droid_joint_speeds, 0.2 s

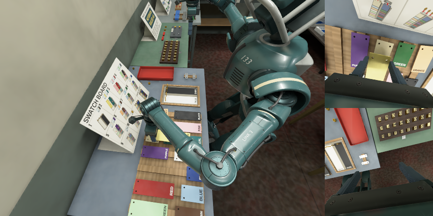R joints 124 80 -92 114 -70 116 -141, 333 -377 1088, 0 0 -100, -1 -100 0, 110. L joints 83 53 -88 100 -94 88 45, 471 258 876, 0 0 -100, -3 -100 0, 57. Torso joints 344. Base. Camera 361 584 1515, 12 -60 -79, -99 -13 -5

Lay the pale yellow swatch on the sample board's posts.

[0.00, 0.00, 0.00, 0.01, 0.00, -0.01, 0.00, 0.00, 0.01, -0.47, -0.04, 0.17, -0.02, 0.04, 0.68, 0.58, 0.003, 0.000, 0.000, 0.00]
